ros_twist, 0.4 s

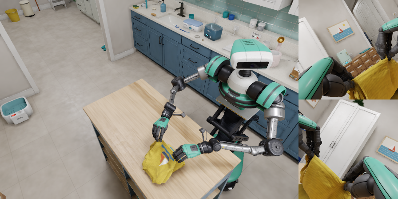R 698 -66 182, 57 36 -74, 69 27 67, 0, tips 10 40 125, 22 51 126, 4 56 129, -13 47 122, -28 49 110. L 699 73 183, 56 -37 -74, -70 25 -67, 0, tips 18 -44 124, 22 -57 127, 3 -49 126, -13 -47 122, -28 -49 109. Base. Camera 1142 485 1200, -41 -59 -69, -79 61 -5

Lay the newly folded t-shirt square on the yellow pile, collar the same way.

right_twist: {linear: {x: -0.018, y: 0.001, z: -0.015}, angular: {x: 0.00, y: 0.00, z: 0.02}}
right_gripper: {position: 0.000}
right_thumb: {thumb_x: 0.000, thumb_y: 0.000, thumb_z: 0.000}
right_index: {index_x: 0.000, index_y: 0.000, index_z: 0.000}
right_middle: {middle_x: 0.000, middle_y: 0.000, middle_z: 0.000}
right_ring: {ring_x: 0.000, ring_y: 0.000, ring_z: 0.000}
right_little: {little_x: 0.000, little_y: 0.000, little_z: 0.000}
left_twist: {linear: {x: -0.018, y: 0.001, z: -0.016}, angular: {x: 0.00, y: 0.00, z: 0.00}}
left_gripper: {position: 0.000}
left_thumb: {thumb_x: 0.000, thumb_y: 0.000, thumb_z: 0.000}
left_index: {index_x: 0.000, index_y: 0.000, index_z: 0.000}
left_middle: {middle_x: 0.000, middle_y: 0.000, middle_z: 0.000}
left_ring: {ring_x: 0.000, ring_y: 0.000, ring_z: 0.000}
left_little: {little_x: 0.000, little_y: 0.000, little_z: 0.000}
cmd_vel: {linear: {x: 0.000, y: 0.000}, angular: {z: 0.000}}
